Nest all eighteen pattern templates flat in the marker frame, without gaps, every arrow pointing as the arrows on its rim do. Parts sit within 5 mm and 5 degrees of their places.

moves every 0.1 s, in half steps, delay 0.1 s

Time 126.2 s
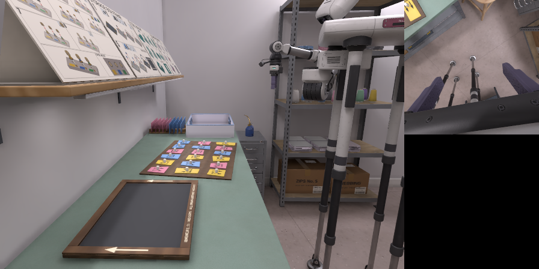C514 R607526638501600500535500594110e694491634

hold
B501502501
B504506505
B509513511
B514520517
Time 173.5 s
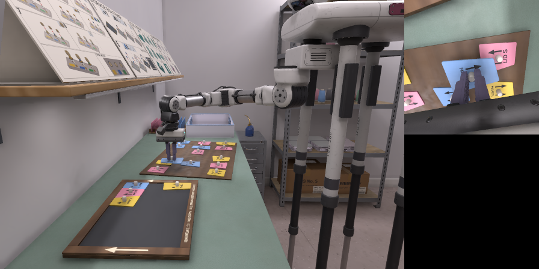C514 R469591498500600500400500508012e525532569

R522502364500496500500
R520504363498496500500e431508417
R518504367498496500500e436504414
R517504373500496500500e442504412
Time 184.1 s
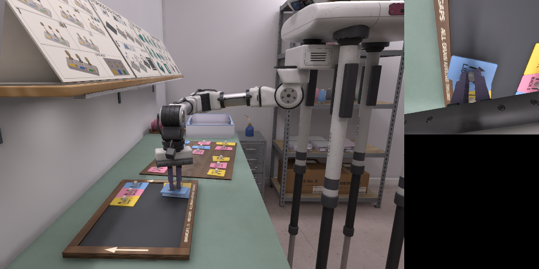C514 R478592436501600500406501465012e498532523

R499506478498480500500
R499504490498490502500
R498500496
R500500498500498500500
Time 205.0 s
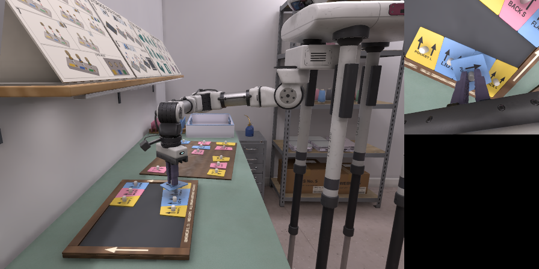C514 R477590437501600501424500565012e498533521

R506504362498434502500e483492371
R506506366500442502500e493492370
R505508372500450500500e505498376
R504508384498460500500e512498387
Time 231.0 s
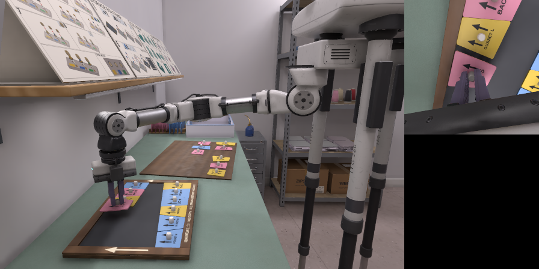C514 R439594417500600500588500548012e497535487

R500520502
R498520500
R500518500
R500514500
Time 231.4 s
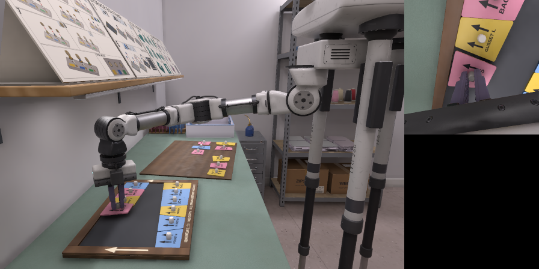C514 R439598417500600500588500547012e498537486

R498508504
R495504505
R495502505
R497500506
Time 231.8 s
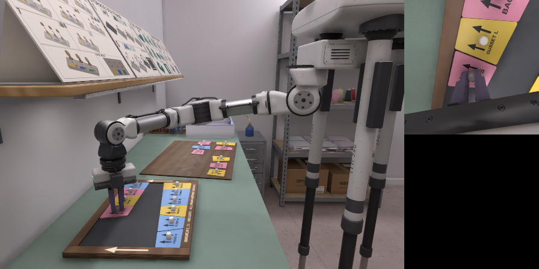C514 R438599418500600500588500547012e498538486

R498500504
hold
hold
R500500502500500500514
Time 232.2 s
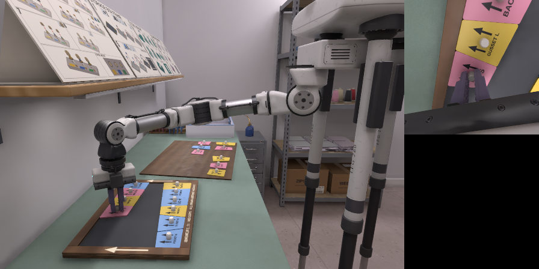C514 R438599418500600500588500547012e498538487

hold
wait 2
R500500500
hold
hold
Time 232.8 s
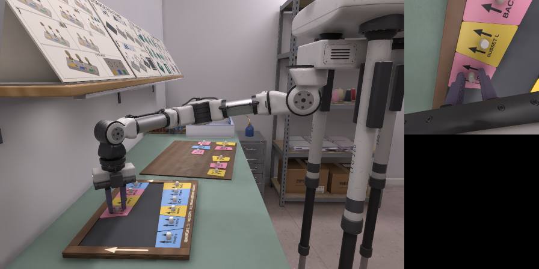C514 R438599419500600500588500547026e498538487

hold
R500492500
R500482500
R502474502
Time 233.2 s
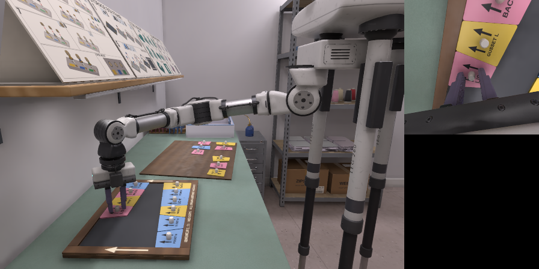C514 R438598418500600500588500547026e498538487

R505470505
R516472516e505486525
R531478530e511486544
R547486548500502500500
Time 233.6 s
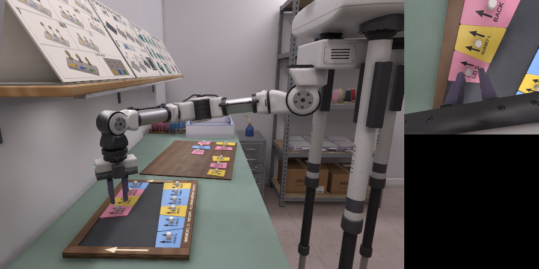C514 R441592422500600500588500547026e499534492

R561492562500504498500
R574496573500506498500
R581500580e555504599
R590502589500504500500
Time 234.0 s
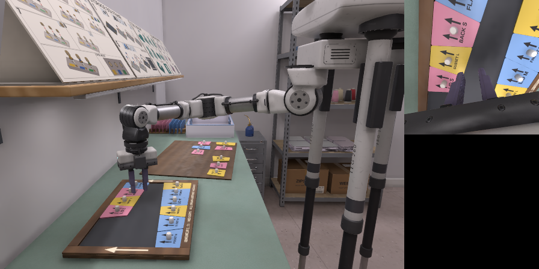C514 R456591436500600500590500545026e508536511

R593502596500506500500
R597504598500506498500
R599506598500506498500e598506592
R599506598500506498500e607504585
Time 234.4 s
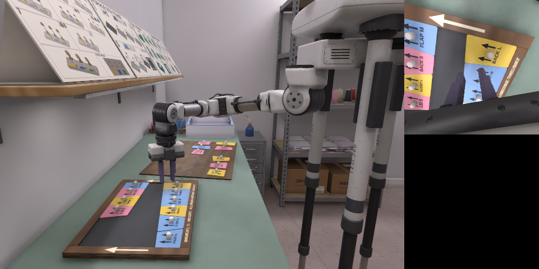C514 R476592457499600500591501541026e527538532

R599506598502506498500e617502581
R597508596500506498500e626502572
R594508594500506498500e634500562
R588508589500506498500e635498550
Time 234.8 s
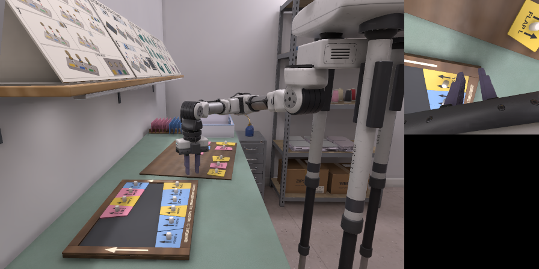C514 R496593477499600500593501537026e553538548

R581506582502506498500
R572508573
R559506561500504498500
R543506543
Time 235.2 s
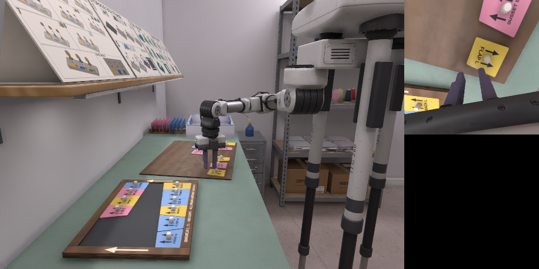C514 R509594491500600500594500534026e573538553

R525504525
R512502514
R505500507
R502500502
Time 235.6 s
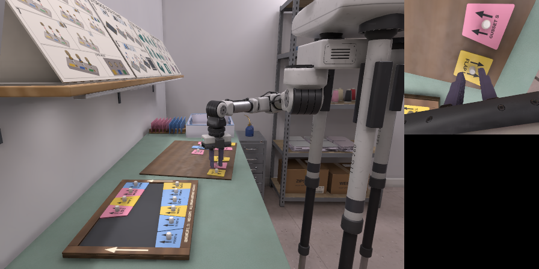C514 R514595496500600500594500533026e584538554

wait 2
R500508500
R502516500
R502522500
R500524500
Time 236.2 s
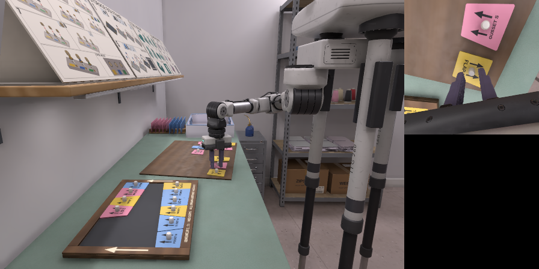C514 R515597496500600500594500533026e585539553

R500522500
R500514500
R500506500
hold
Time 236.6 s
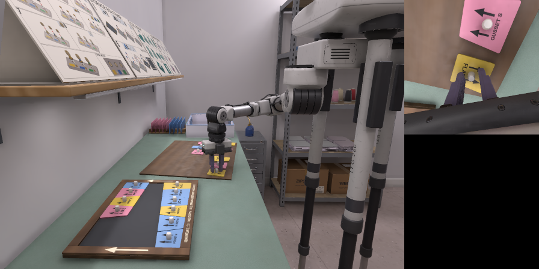C514 R515601496500600500594500533026e585541553

hold
R500500500500500500474
hold
hold
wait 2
